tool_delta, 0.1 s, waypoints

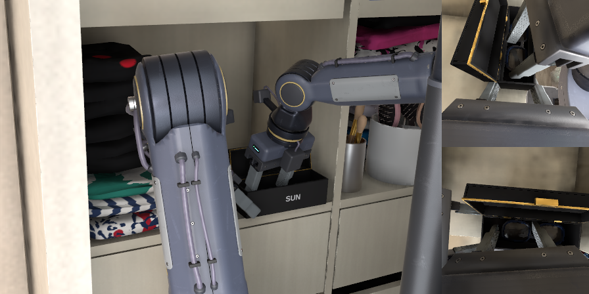R 93 422 1039, -18 93 33, 81 -4 58, 64. L 52 443 1012, 62 72 31, 44 0 -90, 56. Camera 460, 1 32 95, 100 -3 0

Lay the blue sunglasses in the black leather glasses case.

R505500475500503500500 L500501500500500500490
